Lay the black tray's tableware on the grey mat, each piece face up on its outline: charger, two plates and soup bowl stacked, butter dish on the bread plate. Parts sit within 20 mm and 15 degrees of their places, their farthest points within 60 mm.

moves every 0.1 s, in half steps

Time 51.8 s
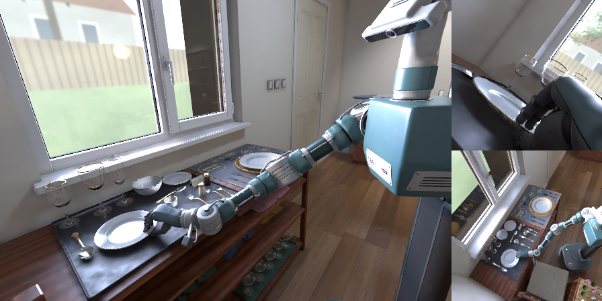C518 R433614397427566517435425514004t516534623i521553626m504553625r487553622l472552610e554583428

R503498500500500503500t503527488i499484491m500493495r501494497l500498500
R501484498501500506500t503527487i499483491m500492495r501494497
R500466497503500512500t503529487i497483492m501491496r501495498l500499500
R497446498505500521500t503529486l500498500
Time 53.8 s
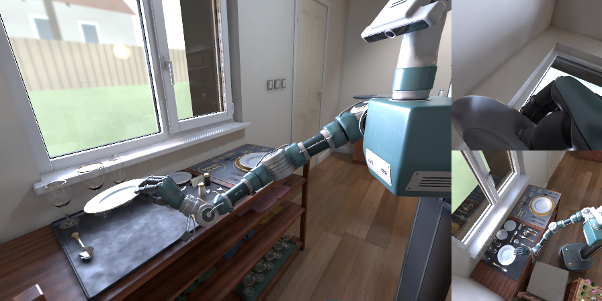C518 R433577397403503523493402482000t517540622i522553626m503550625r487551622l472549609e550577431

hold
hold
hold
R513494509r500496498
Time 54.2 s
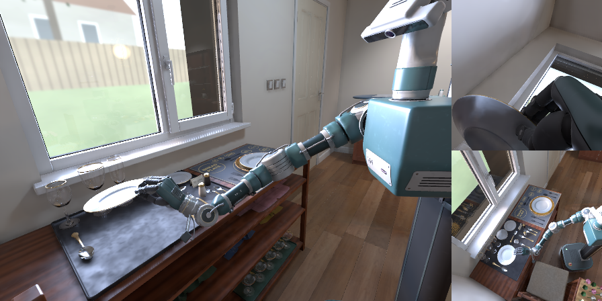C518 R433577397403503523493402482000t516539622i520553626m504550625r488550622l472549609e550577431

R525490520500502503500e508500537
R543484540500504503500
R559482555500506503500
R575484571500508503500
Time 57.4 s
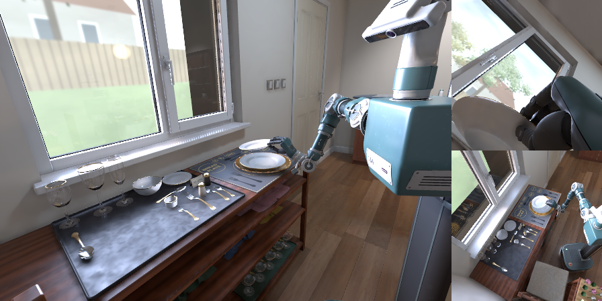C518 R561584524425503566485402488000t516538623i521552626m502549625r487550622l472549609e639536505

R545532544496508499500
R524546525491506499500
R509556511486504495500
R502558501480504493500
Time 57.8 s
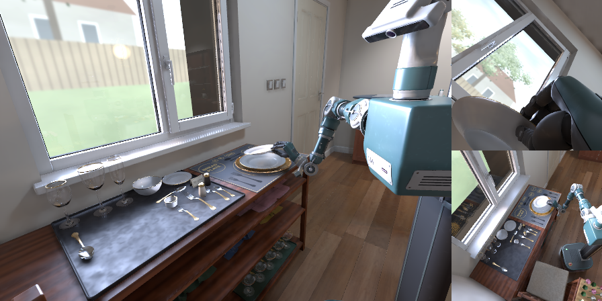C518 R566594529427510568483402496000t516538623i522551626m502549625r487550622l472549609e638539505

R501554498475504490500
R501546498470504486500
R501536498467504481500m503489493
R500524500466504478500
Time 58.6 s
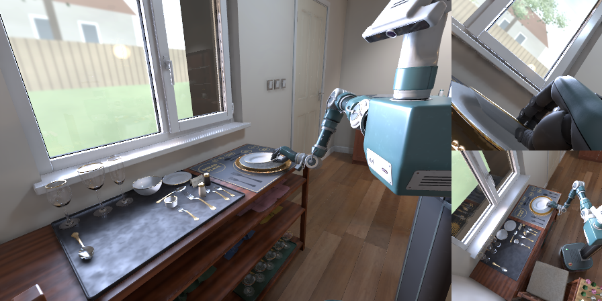C518 R566607529441557557456418537000t515536624i521549625m505549624r487549621l472549609e641530504

R496506502469500471500m500494497e525450489
R498508503470500473500
R499508502475500477500t502531485i498481490
R498508499480500480500
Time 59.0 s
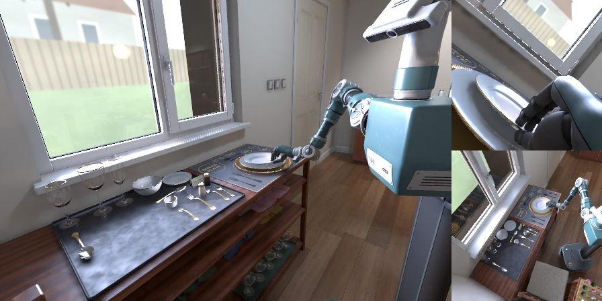C518 R565609530451574546445432549001t514533624i521549625m504550624r487549622l472549609e645521502

R498508499485500487500i498482491
R500506497489500492500
Ri499483492r501497499
hold
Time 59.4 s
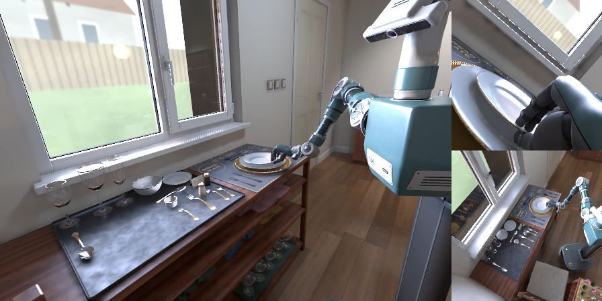C518 R565609530454578542442438552003t514531624i521549625m504550625r487549622l472549609e646519501

hold
Rt501519494i499491496m500496498r500499499
R501504498t500499500i500500499m500499500r499500500
Ri500501500m500501500r500501500l500501500
R500500500496500495500t500500499i500502500m500502500r500502500l500502500
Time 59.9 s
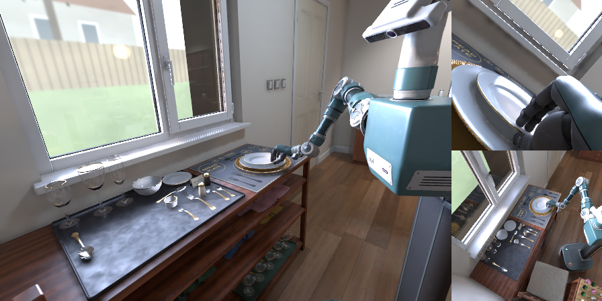C518 R565610530455579541442439553006t514529625i520550625m504551625r486550622l472549609e646518501

R501498498t500499499i500503500m500503500r500503500l500503500
R500494497t500498500i500503500m500504500r500503500l500504500
R501492498t500493500i500515500m500512501r501508499l500510500
R501490498t501492500i501517500m500513501r500513500l500517500
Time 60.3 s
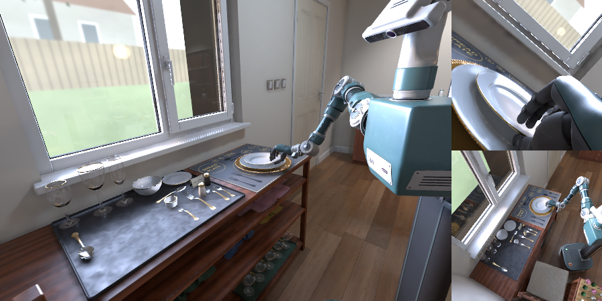C518 R565609530456580540440440554018t514526624i520558625m504559625r487556621l472557609e647517501

R502490497t501493500i501512501r501512500l500513500
R505492493r500509501l500509500
R512490487
R522484479
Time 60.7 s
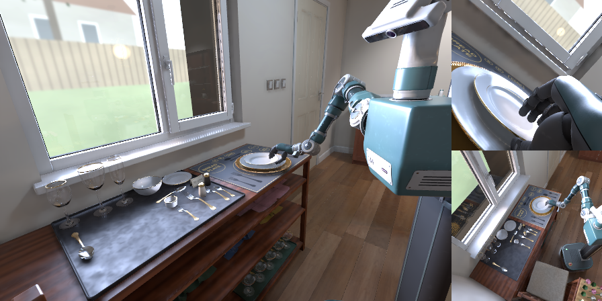C518 R567607529456580540440440554030t515521624i521567626m504566625r487567622l472568610e647515500

R526466474t500499500
R525450476t500502500
R520448480t500505500
R515458486t500506500
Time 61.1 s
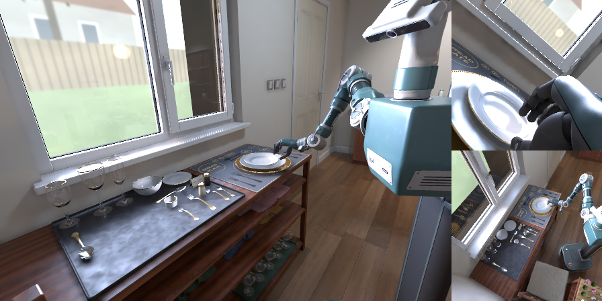C518 R572598524456580541440440554028t515523624i521567626m504566625r487567622l472569610e651507496

R507474493
hold
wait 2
R500500497
hold
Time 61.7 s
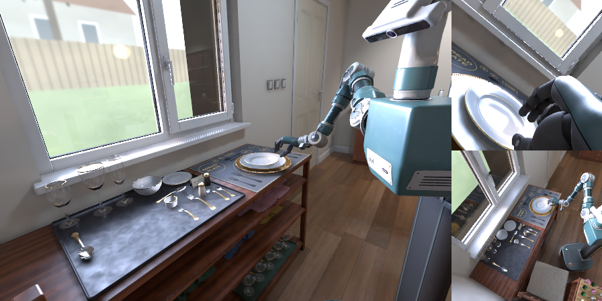C518 R572596524456580540440440554025t515527624i521567626m504566625r487567622l472569610e652504495

R498500496
R498500496
hold
hold
R493498485499498502500t500497500i500503500m500503500r500503500l500503500
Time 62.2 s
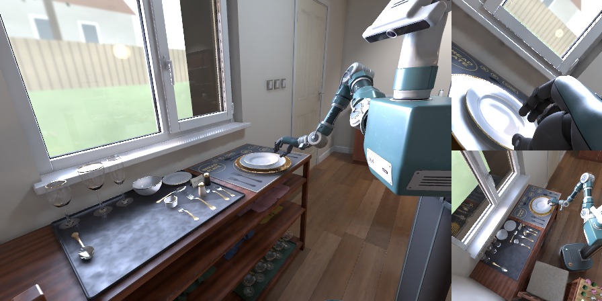C518 R572597524456580540440440554025t515527624i521567626m504566625r487567622l472569610e652504495

R485496470497496500500t500492500i500508500m500509500r500509500l500509500
R470494442494492498500t500488500i500512500m500513500r500512500l500512500
R458494421491488496500l500510500
R442492399488484496500
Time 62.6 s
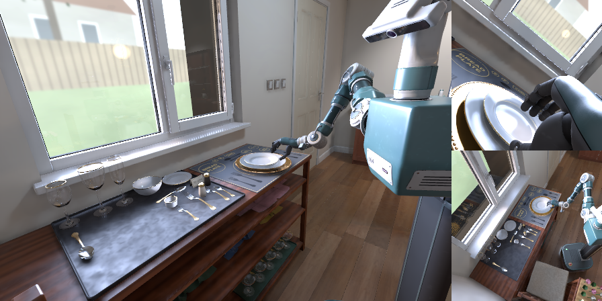C518 R567596514455582535437443553046t515517624i521577626m504578625r487578622l472580610e651505495

R430492391485484497500e477526518
R418490387485482497500
R413492391486480495500
R403490399486480495500
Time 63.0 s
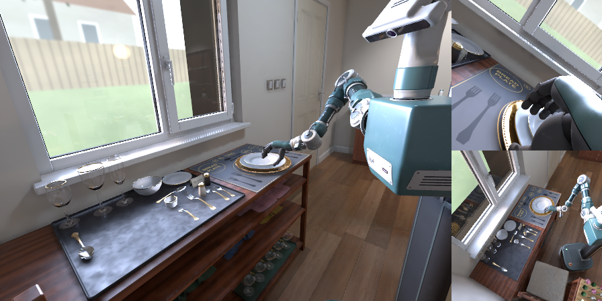C518 R551595492454586521429450550050t515514624i521579626m504580625r487580622l472582610e646513500

R397490407485480494500
R387490417485480494500
R380490427487480493500
R375490438487482493500
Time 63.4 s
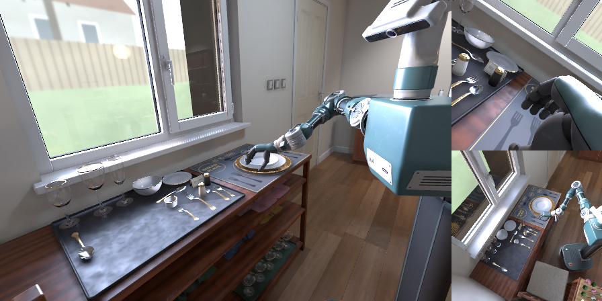C518 R529593474457590506421459545050t515514624i521579626m504580625r487580622l472582610e636537505

R371490447487482493500
R368492455489482495500
R366492461490482493500e383584471
R365492465490482493500e378558464
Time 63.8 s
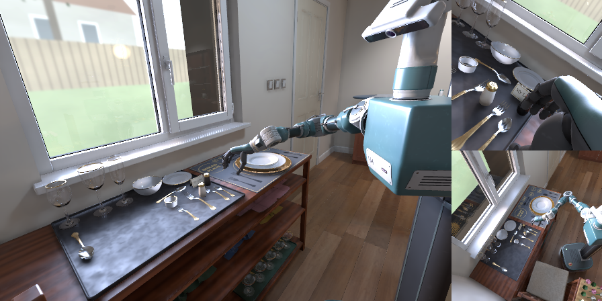C518 R503591465462592493413467537050t515514624i521579626m504580625r487580622l472582610e614561501

R366492471492484494500e379536460
R377496476492486494500
R394496483493488495500
R424498490495490497500
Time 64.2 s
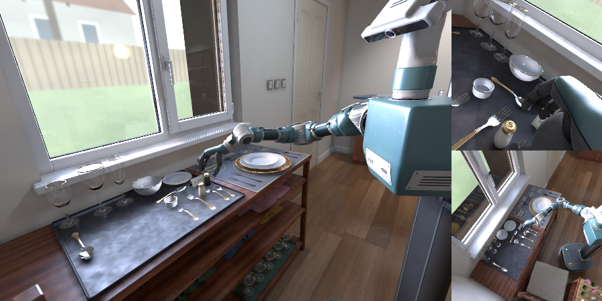C518 R478590459468593483408473530050t515514624i521579626m504580625r487580622l472582610e591566493

R452498495
R480500498500498500500
hold
hold
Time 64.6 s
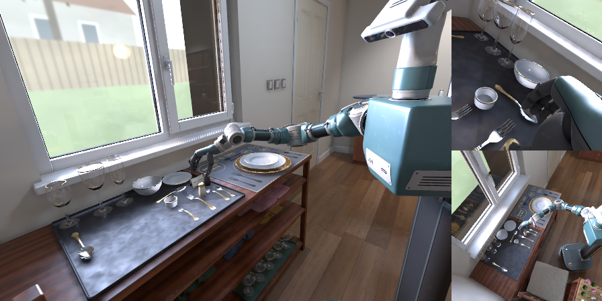C518 R471590458469593481407474527050t515514624i521579626m504580625r487580622l472582610e586566490

hold
hold
hold
R502498501
hold
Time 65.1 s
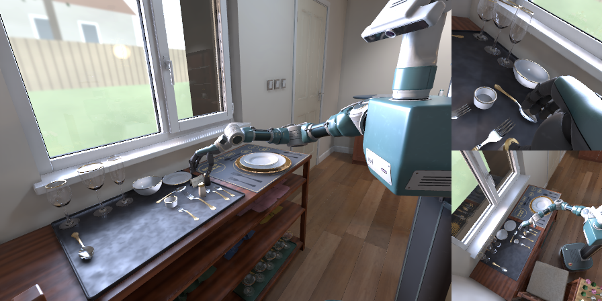C518 R471590458469593481407474527050t515514624i521579626m504580625r487580622l472582610e586566490

R503498500
hold
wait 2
R501514498
R501532498
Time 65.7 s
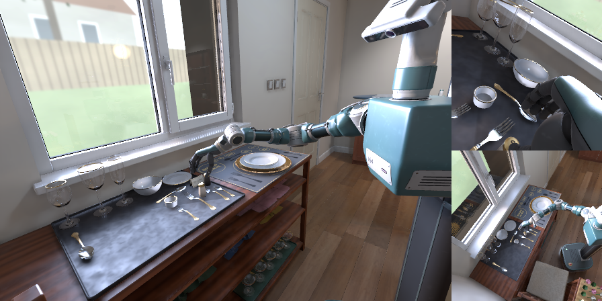C518 R471592459469593481407474527050t515514624i521579626m504580625r487580622l472582610e586567490

R501554498
R502564497
R502560497
R501546498502500501500
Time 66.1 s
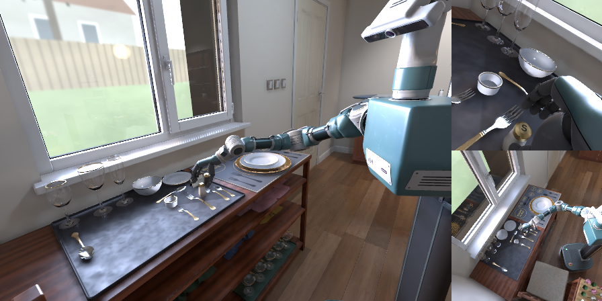C518 R471603459469593481407474527050t515514624i521579626m504580625r487580622l472582610e588571489

R501530498
R502518497
R502510497
hold
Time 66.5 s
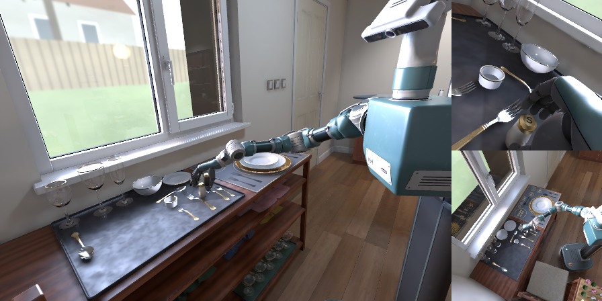C518 R471607458468593482407474527050t515514624i521579626m504580625r487580622l472582610e588573488

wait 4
R501496498
hold
hold
hold
Rt500503500i500497500m500497500r500497500l500499500
Rt500509500i500491500m500491500r500491500l500493500
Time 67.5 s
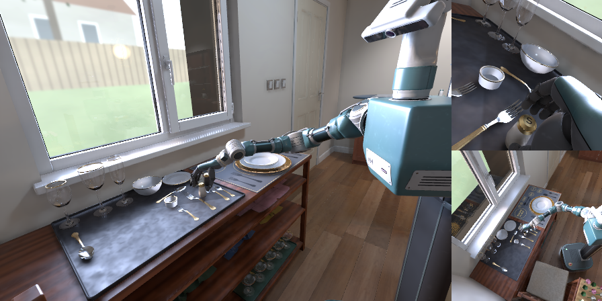C518 R471607459468593482407474527049t515515624i521579626m504579625r487579622l472582610e588573488

Rt500512500i500487500m500488500r500487500l500490500
Rt500511500i500487500m500488500r500487499l500490499
Rt500510500i500493500m500489500r500494499l500490499
Rt500508500i500494500m500494500r500494500l500495500
